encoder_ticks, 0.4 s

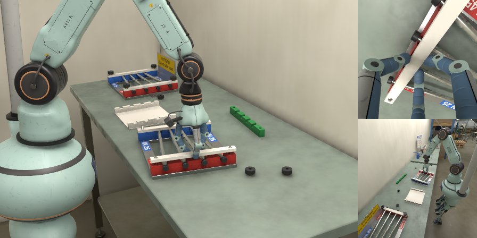R joints 28 25 121 -2 29 -104, 360 -206 61, -2 -5 -100, 20 98 -5, 21, tips 0 -20 147, 14 11 145, -14 11 144. Torso joints 317. Base. Camera -149 -1251 623, 38 85 -37, 91 -42 -4
2362,2335,3428,2024,2378,864,21,0,-20,147,14,11,145,-14,11,144,317,0,0,2048

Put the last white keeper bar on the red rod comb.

2361,2341,3429,2024,2372,864,6,0,-14,144,12,7,144,-13,7,143,317,0,0,2048
